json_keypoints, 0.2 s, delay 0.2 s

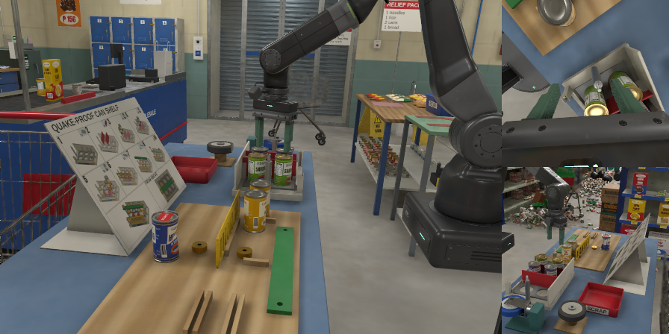R 528 -121 167, 0 -1 -100, 88 -48 0, 75. Base. Camera 487 913 419, 9 -95 -29, -99 -11 4
{"arm": {"points": [528.1, -120.1, 286.9, 486.4, -98.1, 166.7, 569.9, -143.8, 167.1]}, "base": [0.0, 0.0, 0.000]}

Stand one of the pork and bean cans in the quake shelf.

{"arm": {"points": [545.5, -20.8, 271.6, 504.0, 1.8, 151.5, 587.5, -43.7, 151.7]}, "base": [-0.1, -0.2, 0.000]}
